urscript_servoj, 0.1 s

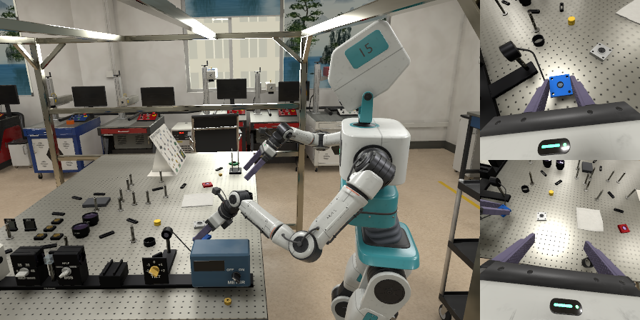R joints 58 52 -51 121 -129 79 42, 553 -191 212, 65 19 -74, 28 -96 0, 128. L joints 37 21 -37 88 -158 66 23, 659 149 56, 67 -15 -73, -22 -97 0, 53. Torso joints 376. Base. Camera 179 1288 741, 25 -92 -29, -97 -26 -2
servoj([1.0118, 0.9037, -0.8894, 2.1096, -2.2576, 1.3769, 0.7346]) # right
rq_move(0) # right
servoj([0.6454, 0.3735, -0.6401, 1.5350, -2.7528, 1.1556, 0.3965]) # left
rq_move(149) # left
set_torso([0.376])
set_base([0.000, 0.000, 0.0000])

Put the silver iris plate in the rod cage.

servoj([1.0051, 0.7865, -0.9442, 1.9769, -2.3405, 1.3099, 0.6867]) # right
rq_move(80) # right
servoj([0.6492, 0.4337, -0.6080, 1.6873, -2.7061, 1.2791, 0.4172]) # left
rq_move(169) # left
